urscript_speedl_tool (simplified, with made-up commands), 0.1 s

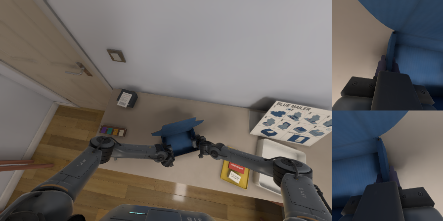R 213 950 148, -11 90 43, 97 0 25, 14. L -18 942 90, -12 88 46, 97 0 25, 14. Base. Head 5 69. Camera 1842, 0 93 36, 100 0 0

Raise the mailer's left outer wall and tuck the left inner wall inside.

right: speedl(in_tool([0.000, 0.000, 0.000, 0.00, 0.00, 0.00]), a=5)
right: rq_move(235)
left: speedl(in_tool([-0.003, 0.000, 0.004, 0.00, 0.00, 0.00]), a=5)
left: rq_move(229)
set_base([0.000, 0.000, 0.00])
set_head([0.00, 0.00])
